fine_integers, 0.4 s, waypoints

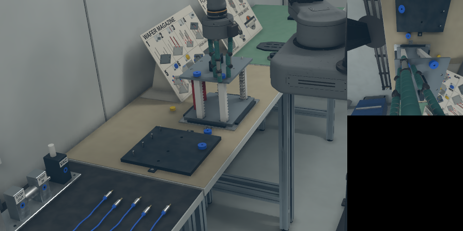R 405 -82 178, 0 0 -100, 74 67 0, 35. Base. Camera -254 1369 841, 46 -77 -45, -88 -46 -10
40479,-8165,17842,-12781,-28681,-27,3517,0,0,0

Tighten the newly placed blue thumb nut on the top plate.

40454,-8166,17854,-12913,-28620,-23,16,1,-5,0
